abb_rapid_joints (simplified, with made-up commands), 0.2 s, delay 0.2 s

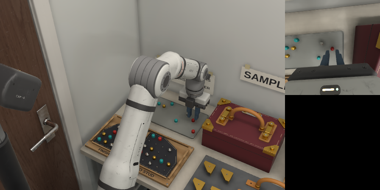R joints 1 33 94 0 53 2, 628 -5 841, -1 0 -100, -4 -100 0, 20. Torso joints 373. Camera -344 -394 1849, 64 41 -65, 50 -86 -5
MoveAbsJ [0.5,33.1,93.9,0.0,53.3,1.8], v10, fine, tool0;
g_MoveTo 19.9;
Set_torso [372.8];

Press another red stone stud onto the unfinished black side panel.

MoveAbsJ [0.6,33.8,93.4,0.0,52.6,1.8], v20, fine, tool0;
